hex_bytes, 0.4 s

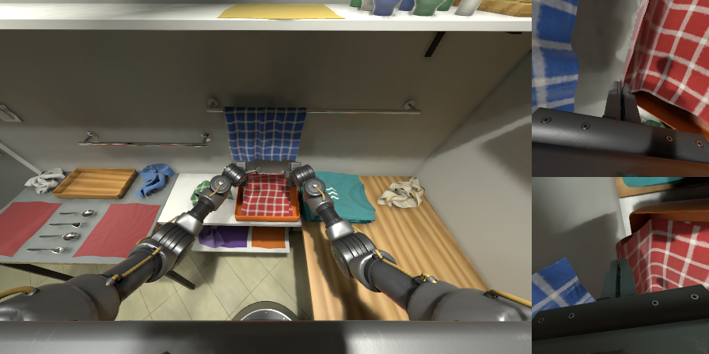R 116 662 602, -14 70 70, 0 71 -71, 3. L -93 661 604, 15 70 70, 0 70 -71, 3. Base. Head 0 49. Camera 807, 0 75 66, 100 0 0

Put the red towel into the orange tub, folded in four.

8019A881163380783BFEF7FD99D81262D7FD7C0FFF800800800800800
